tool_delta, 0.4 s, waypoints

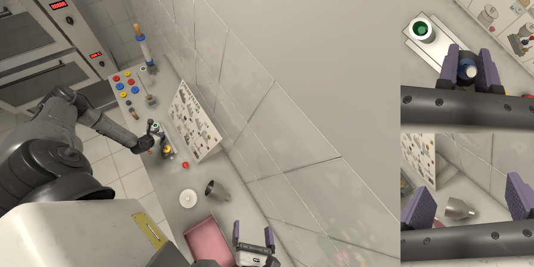R 174 616 -102, 16 35 92, 98 0 -18, 94. L -234 861 334, 31 71 63, 90 0 -44, 24. Base. Head 45 69. Camera 1010, 0 93 36, 100 0 0

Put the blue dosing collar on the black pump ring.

R500500500 L498500502500500500515 B500500500 E499500
